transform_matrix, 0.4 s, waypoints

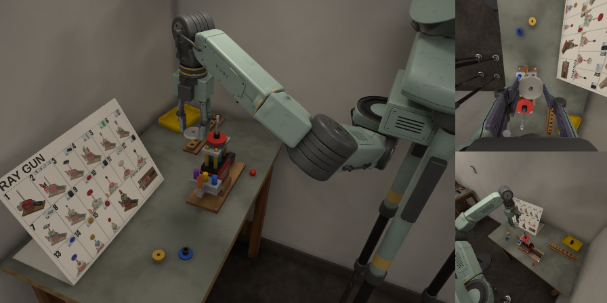R 637 222 1064, 0 0 -100, 100 9 0, 46. Base. Camera 244 870 1571, 33 -72 -61, -89 -45 6
matrix: -0.086 0.996 -0.004 0.637 0.996 0.086 0.003 0.222 0.003 -0.004 -1.000 1.064; gripper: 0.046
base: 0.000 0.000 0.000

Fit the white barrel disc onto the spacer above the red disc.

matrix: -0.084 0.996 -0.007 0.627 0.996 0.084 0.000 0.136 0.000 -0.007 -1.000 1.089; gripper: 0.041
